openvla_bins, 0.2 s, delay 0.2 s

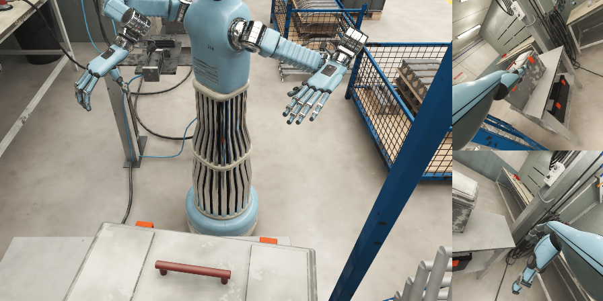R -377 -169 1069, 0 73 68, -70 48 -52, 108, tips 16 23 126, 25 155 127, 7 155 127, -11 156 122, -28 156 103. L 266 -134 1094, 0 74 68, 70 -48 52, 54, tips 62 -138 63, 29 -203 89, 5 -213 99, -19 -203 93, -43 -170 86. Camera 1012, 0 -74 -68

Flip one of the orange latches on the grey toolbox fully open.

128 128 128 128 128 128 255 128 128 128 128 128 128 128 128 128 128 128 128 128 128 128 128 128 128 128 128 128 0 117 134 132 128 133 133 129 146 96 131 162 85 138 172 94
